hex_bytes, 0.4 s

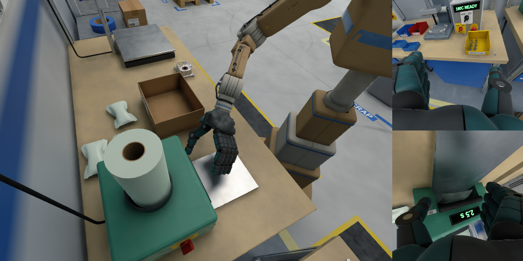R 49 577 314, -32 64 -70, 71 -32 -62, 133, tips 0 -81 180, 43 78 184, 14 78 184, -14 78 184, -43 78 184. L 743 517 -21, -66 45 -60, -60 16 78, 156, tips 0 97 180, 43 -93 183, 14 -93 183, -14 -93 183, -43 -93 183. Camera 1529, 2 80 60, 100 -3 0

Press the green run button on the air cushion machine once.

7867D684B8008008002508008008008008008008008008008008008008008008007F07EF7E6800800800000800800800800800800800800800800800800800800800
